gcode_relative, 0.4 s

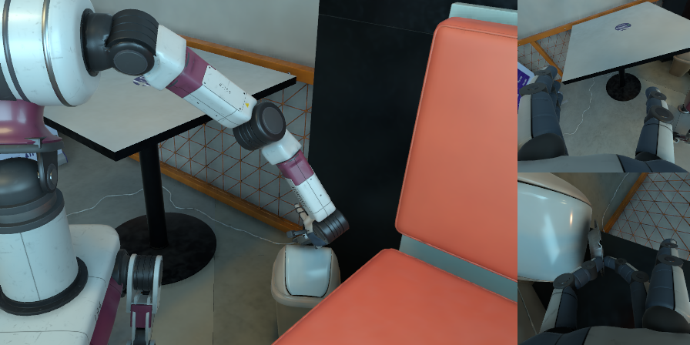R 354 -666 443, 75 6 -66, 63 23 74, 0, tips 0 -8 144, 23 87 142, 0 6 146, -23 87 142. L 495 454 943, 64 -66 -38, -76 -58 -28, 126, tips 0 76 145, 23 -74 147, 0 -74 147, -23 -74 147. Camera -817 -440 1334, 86 -5 -50, -5 -100 1

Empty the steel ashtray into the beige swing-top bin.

T1 G91 G1 X15.2 Y4.5 Z-25.5 A-7.4 B11.6 C-2.7 S0.0
